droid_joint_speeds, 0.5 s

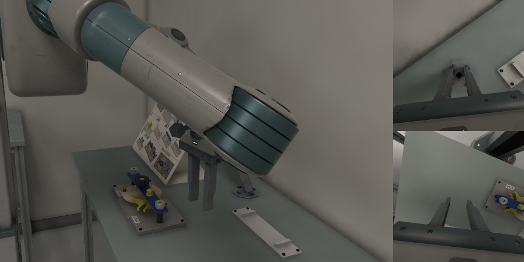R joints 49 60 -80 141 57 -89 67, 352 -270 161, 0 0 -100, -21 98 0, 46. L joints 77 10 -125 79 52 -39 -110, 669 0 27, 36 -18 -92, -46 -89 0, 29. Torso joints 935. Base. Camera -20 -1011 592, 41 86 -30, 91 -42 4

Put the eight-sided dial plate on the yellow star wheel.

[0.00, 0.00, 0.00, 0.00, 0.00, 0.00, 0.00, 0.64, 0.10, 0.12, 0.12, 0.64, -0.28, -0.52, 0.60, 0.85, 0.000, 0.000, 0.000, 0.000]
